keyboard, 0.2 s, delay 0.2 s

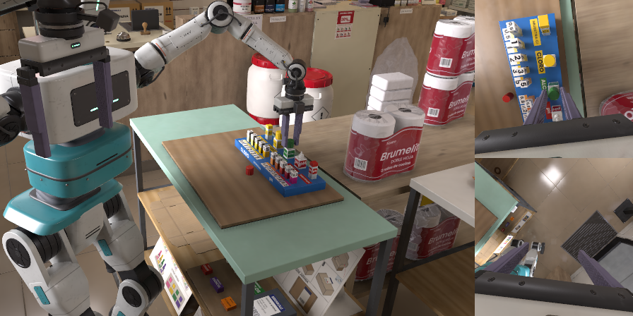R -259 330 720, 0 100 0, -49 0 -87, 128. L 207 692 1488, 0 100 -1, 91 0 41, 34. Base. Camera 788, 1 45 89, 100 -3 0

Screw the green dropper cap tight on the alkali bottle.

L> q2 x12
